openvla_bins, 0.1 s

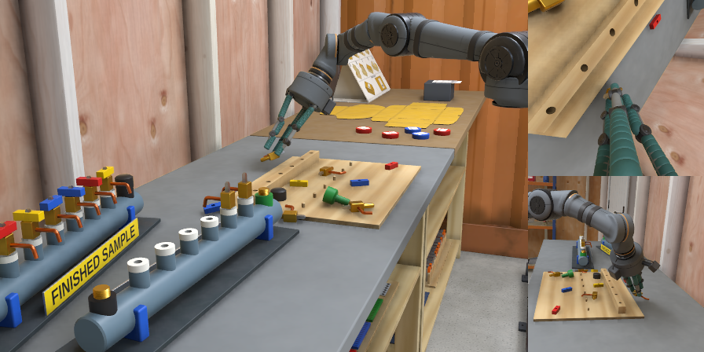R 27 -69 1534, -53 85 -5, -24 -21 -95, 21. Base. Camera 397, -2 -96 -27

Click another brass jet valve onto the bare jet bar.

127 122 116 136 124 123 0 128 128 128
